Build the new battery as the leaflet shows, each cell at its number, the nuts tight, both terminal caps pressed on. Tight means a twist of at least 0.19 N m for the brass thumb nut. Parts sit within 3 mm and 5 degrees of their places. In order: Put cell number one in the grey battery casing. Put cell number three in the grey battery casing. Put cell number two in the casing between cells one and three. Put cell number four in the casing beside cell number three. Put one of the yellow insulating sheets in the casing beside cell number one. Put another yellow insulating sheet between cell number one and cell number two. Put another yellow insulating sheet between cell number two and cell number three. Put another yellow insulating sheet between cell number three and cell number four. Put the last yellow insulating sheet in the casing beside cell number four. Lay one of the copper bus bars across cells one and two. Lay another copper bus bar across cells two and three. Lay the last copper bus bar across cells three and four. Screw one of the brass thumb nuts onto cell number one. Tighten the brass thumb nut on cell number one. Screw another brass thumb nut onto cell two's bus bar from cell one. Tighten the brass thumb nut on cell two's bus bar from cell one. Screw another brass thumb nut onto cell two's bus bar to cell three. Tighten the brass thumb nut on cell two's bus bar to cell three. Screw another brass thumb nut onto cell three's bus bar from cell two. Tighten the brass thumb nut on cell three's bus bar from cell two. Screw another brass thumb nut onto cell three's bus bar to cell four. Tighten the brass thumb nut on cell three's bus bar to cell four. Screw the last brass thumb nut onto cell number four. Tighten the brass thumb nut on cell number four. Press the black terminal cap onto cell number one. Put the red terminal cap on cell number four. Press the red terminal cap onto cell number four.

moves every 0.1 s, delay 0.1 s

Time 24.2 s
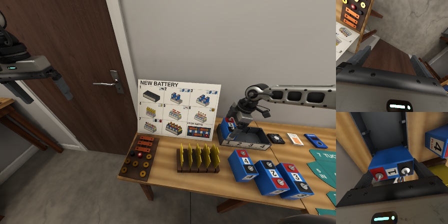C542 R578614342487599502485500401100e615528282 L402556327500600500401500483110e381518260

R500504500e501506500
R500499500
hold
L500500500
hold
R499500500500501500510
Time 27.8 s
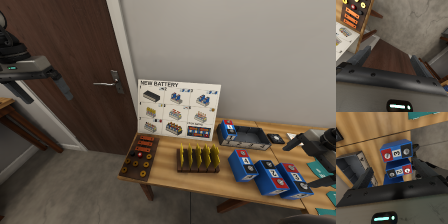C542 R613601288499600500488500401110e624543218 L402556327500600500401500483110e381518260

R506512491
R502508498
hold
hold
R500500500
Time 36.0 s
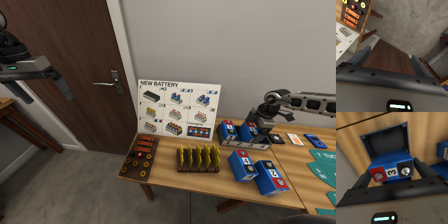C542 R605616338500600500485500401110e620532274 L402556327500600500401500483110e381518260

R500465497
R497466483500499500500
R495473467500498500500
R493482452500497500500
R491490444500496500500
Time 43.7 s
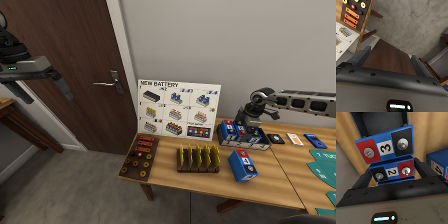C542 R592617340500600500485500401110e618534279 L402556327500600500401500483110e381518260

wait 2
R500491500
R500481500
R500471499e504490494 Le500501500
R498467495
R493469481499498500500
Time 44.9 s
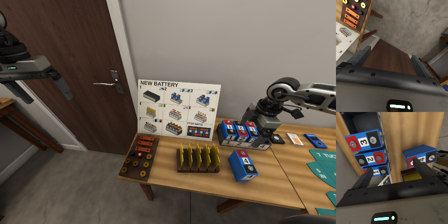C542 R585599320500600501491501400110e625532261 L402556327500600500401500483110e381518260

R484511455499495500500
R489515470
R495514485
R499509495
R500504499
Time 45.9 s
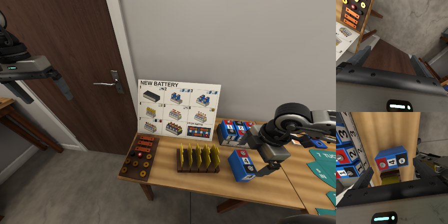C542 R578605299500600500497500400110e627534250 L402556327500600500401500483110e381518260

R500518500
R499522500
R500522500
R500520500
R500513500
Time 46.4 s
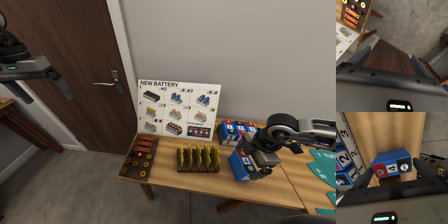C542 R577615299500600500497500400110e627534253 L402556327500600500401500483110e381518260

R500506500
R500502500
hold
hold
R500500500500500500476
hold
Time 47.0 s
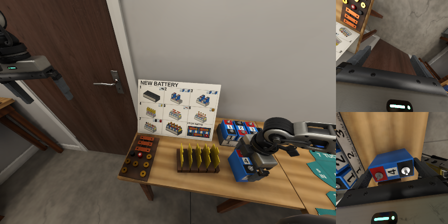C542 R577618299500600500497500400110e627534255 L402556327500600500401500483110e381518260

hold
hold
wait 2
R500492500
R500483500
R499471501
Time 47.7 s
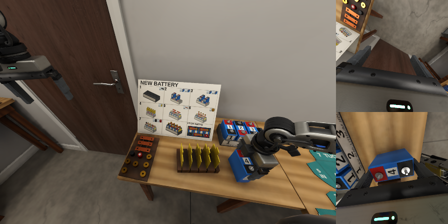C542 R577617299500600500497500400100e627534255 L402556327500600500401500483110e381518260

R500462501500497500500
R505463506500487500500e501502487
R511469511501476500500e500504489
R517475516501465501500
R520477519500458500500
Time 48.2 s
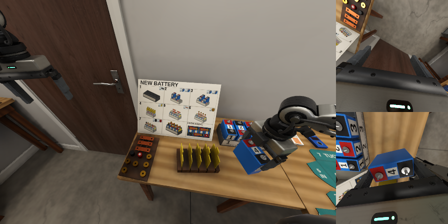C542 R581600302500600500522500403100e627534249 L402556327500600500401500483110e381518260

R521480519500456500500
R520482520501455500500
R521484520501455500500
R521485519500455500500
R521486519500455500500
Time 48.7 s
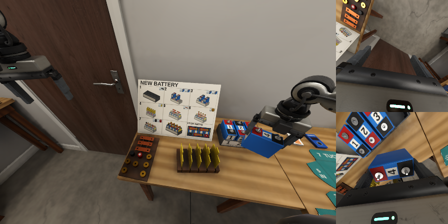C542 R592592312500600500587500450100e627533249 L402556327500600500401500483110e381518260

R521488519501454500500
R521489519501454500500
R521489519500455500500
R521490520500455499500
R520491520501454500500
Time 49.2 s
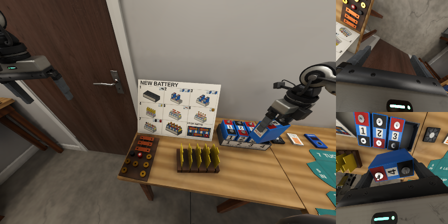C542 R604587323500600499595501531100e627532254 L402556327500600500401500483110e381518260

R520493519501454500500
R521495518500455500500
R521499519500456500500
R519503518500458500500
R514508513501467500500
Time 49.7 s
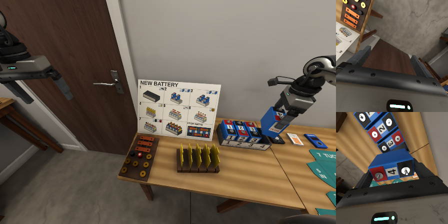C542 R615586333499600499541501591100e625531261 L402556327500600500401500483110e381518260

R509512508501479499500e498497507 Le501500500
R505511503500490499500
R501504501
hold
hold
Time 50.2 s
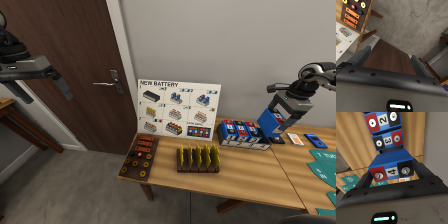C542 R619592336500600500515500599100e624530264 L402556327500600500401500483110e381518260

hold
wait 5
R499501500
R499505500
R499508499
R499511500
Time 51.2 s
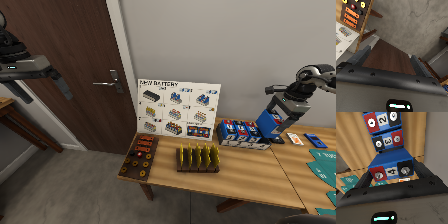C542 R619594336500600500515500599100e624530265 L402556327500600500401500483110e381518260

R499518500
R500525500
R500528499
R500528499
R500525499
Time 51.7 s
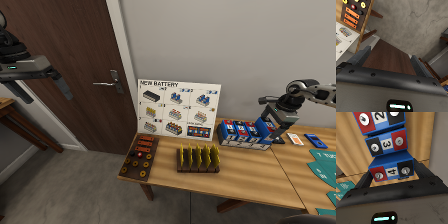C542 R618608336500600500515500599100e623532267 L402556327500600500401500483110e381518260

R500521499
R500513500
R499505500
hold
hold
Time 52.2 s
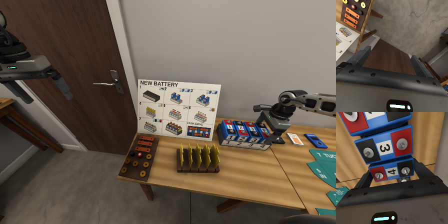C542 R619617336500600500516500599100e622534270 L402556327500600500401500483110e381518260

R500500500500499501510
hold
R499500499500500500500
R500501499
hold
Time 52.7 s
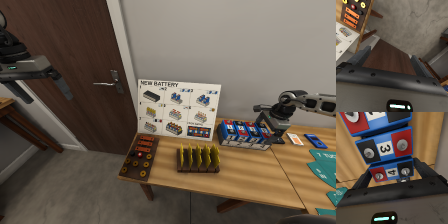C542 R618617336500600500515500599110e622534270 L402556327500600500401500483110e381518260

hold
hold
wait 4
R501493500
R501483500
R500471500
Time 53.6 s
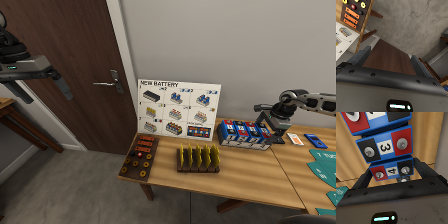C542 R619615336500600500515500599110e622533269 L402556327500600500401500483110e381518260

R497463499500498500500
R487463495500491500500
R475469490499482500460
R461476484499473500460
R451482479500465500460
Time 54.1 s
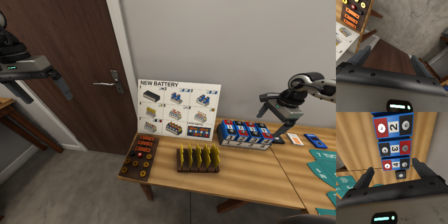C542 R611598333500600500496500600090e624531264 L402556327500600500401500483110e381518260

R445487477500461500460
R444492476499459500460
R443496476499459501487
R442499476499459501500e496496513
R442501476499459501500e493493520 Le500498499
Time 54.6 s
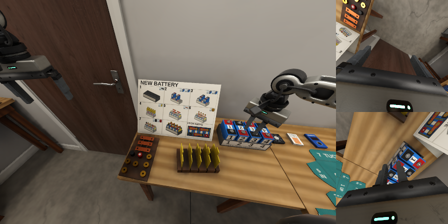C542 R582592321501600500431500572024e625531262 L402556327500600500401500483110e381518260

R443505476499459501500
R447508478500462501500
R453511480500467501500
R467515485499476500500
R480517491499485500500
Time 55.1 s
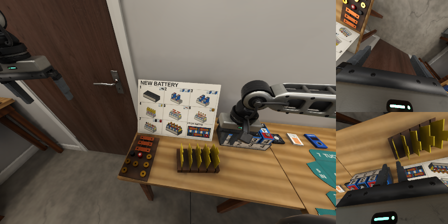C542 R554596310500600500401500512024e619529276 L402556327500600500401500483110e381518260

R491513496
R497508499
hold
R500501500500500500500
hold
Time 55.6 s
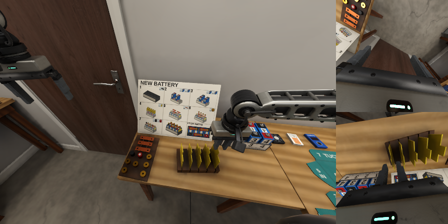C542 R551601308500600500400500503024e616530282 L402556327500600500401500483110e381518260

hold
R500505500
R500510500
R500515500e498501502
R500517500e498501504
R500513500
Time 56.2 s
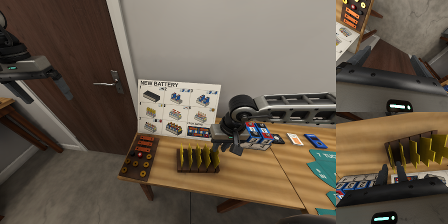C542 R551606308500600500400500503024e615531282 L402556327500600500401500483110e381518260

R500507500
hold
hold
R500500500500500501476
hold
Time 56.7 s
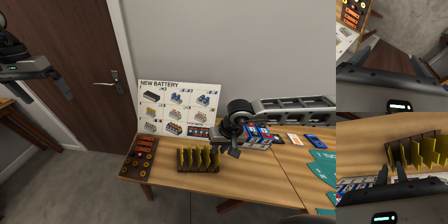C542 R551609308500600500400500503024e615532283 L402556327500600500401500483110e381518260

hold
hold
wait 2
R500491500
R500481500
R501472502
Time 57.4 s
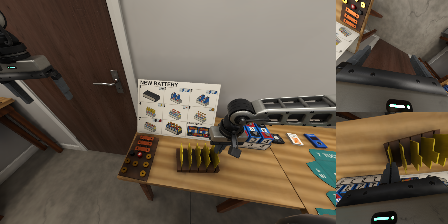C542 R551607308499600500400499503002e615531283 L402556327500600500401500483110e381518260

R503466506
R511464519500502499500
R520466534500503499500
R526470544500504500500
R529474549500505500500
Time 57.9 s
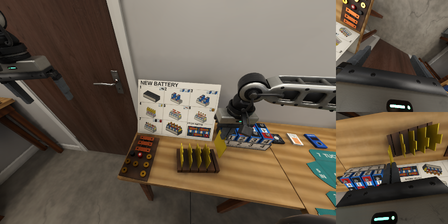C542 R555590316500600500400500505002e617527280 L402556327500600500401500483110e381518260

R530479550500505500500
R529486548501504500500e491492512
R522497537501503499500
R514506524501503499500
R507509511
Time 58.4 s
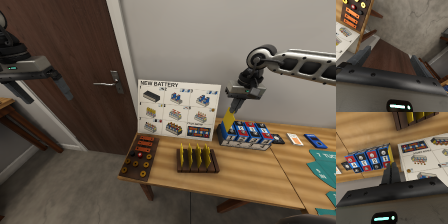C542 R570581340499600499401499513002e614524283 L402556327500600500401500483110e381518260

R502507504
hold
hold
hold
R500504499
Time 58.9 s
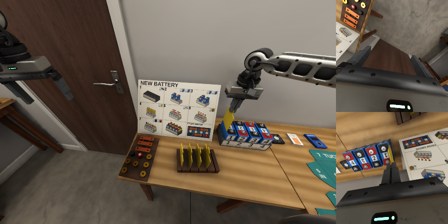C542 R572584343500600500401500515002e614525284 L402556327500600500401500483110e381518260

R500508499
R500512499
R500515499
R500522500
R500528500
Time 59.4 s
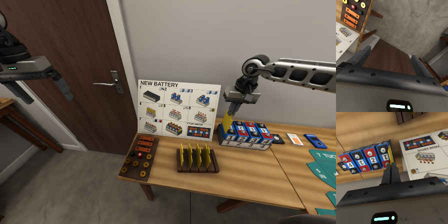C542 R572590343500600500401500514002e614526284 L402556327500600500401500483110e381518260

R501531500
R500531500
R500529500
R500525500
R500516499
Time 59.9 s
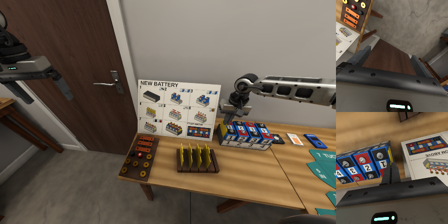C542 R572606343500600500401500515002e613531286 L402556327500600500401500483110e381518260

R500508500
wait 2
R500500500
hold
R500500500500500500514
hold
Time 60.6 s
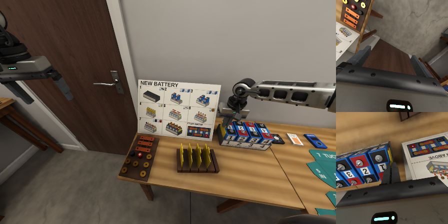C542 R572609343500600500401500515002e612532287 L402556327500600500401500483110e381518260

hold
hold
hold
hold
R500493500
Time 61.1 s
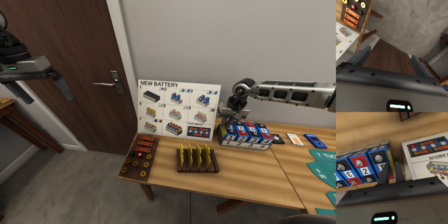C542 R572609343500600500401500514016e612532287 L402556327500600500401500483110e381518260

R499485499
R494479493500499500500
R487478484500498500508e504491494
R476479472500497500500e505491493
R466484461500496500500e503492495
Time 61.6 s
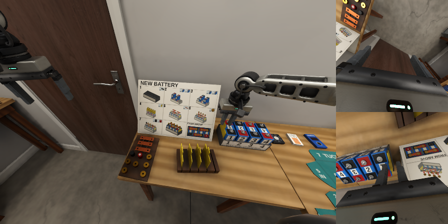C542 R568600338500600500401500513024e613530285 L402556327500600500401500483110e381518260

R462490456500496500500e500495499
R462494455499496500500e497497504
R463498456499496500500e493500509
R465504459499496500500e489501514
R474510470500497501500
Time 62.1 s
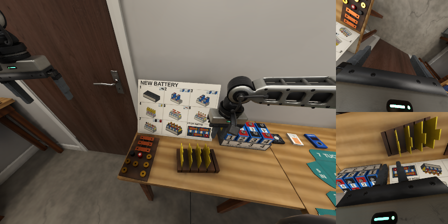C542 R548596315501600500400501505024e613527286 L402556327500600500401500483110e381518260

R484513482500498501500
R493511492
R497507498
R500503500
hold
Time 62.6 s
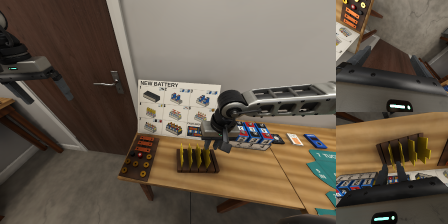C542 R542601308500600500400500502024e609529290 L402557327500600500401500483110e381518260

hold
hold
R500505500
R500511500
R500516500
R500517500
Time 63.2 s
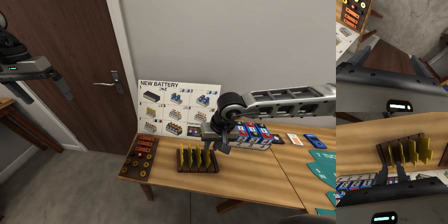C542 R542604308500600500400500503024e609530290 L402556327500600500401500483110e381518260

R499512499
R499506500
hold
R501501500
R501500500500500500476
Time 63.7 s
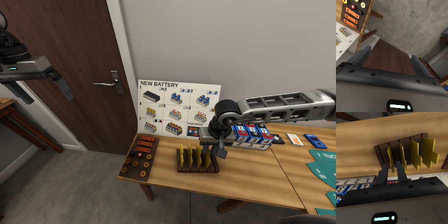C542 R542609308500600500400500503024e608532291 L402556327500600500401500483110e381518260

R500500500
hold
hold
hold
hold
R500491500
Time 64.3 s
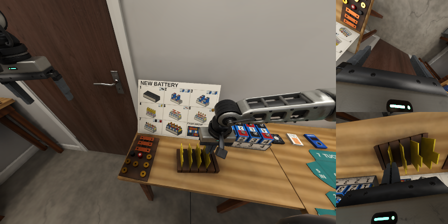C542 R542609308500600500400500503002e608532291 L402556327500600500401500483110e381518260

R501481500
R502471501
R506464505
R519461515499502500500
R532462525499503500500
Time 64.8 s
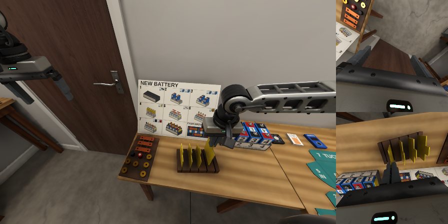C542 R544595310500600500400500503002e611528288 L402556327500600500401500483110e381518260

R541467531500503500500
R545473534500503499500
R548478537500504499500e509497485
R549482538500504500500e506496489
R549489537501504500500
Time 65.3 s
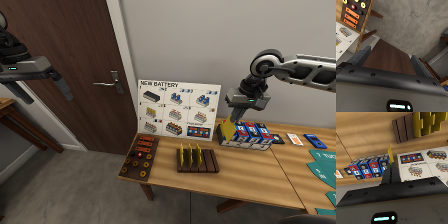C542 R567580328499600499400500509002e618526277 L402556327500600500401500483110e381518260

R546498535501504499500
R535510526
R520518516500502499500
R508516507
R502509502
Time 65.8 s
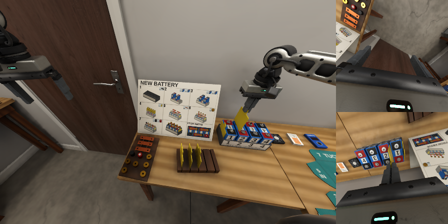C542 R585582341500600499401500515002e619526277 L402556327500600500401500483110e381518260

R500504500
hold
hold
hold
R499504500
R499508499
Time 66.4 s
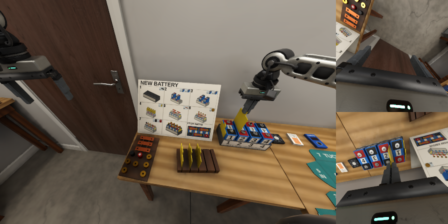C542 R586584341500600500401500515002e619527277 L402556327500600500401500483110e381518260

R500512499
R500515500
R500521500
R500527501
R500531500
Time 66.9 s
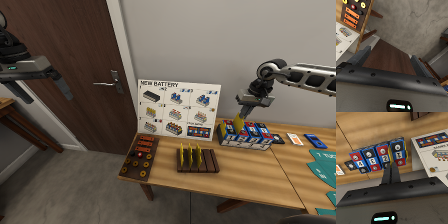C542 R585593341500600500401500515002e618528277 L402556327500600500401500483110e381518260

R500532500
R500529500e498504503
R500524500e499503504
R500516500e499502503
R500508500e499502501
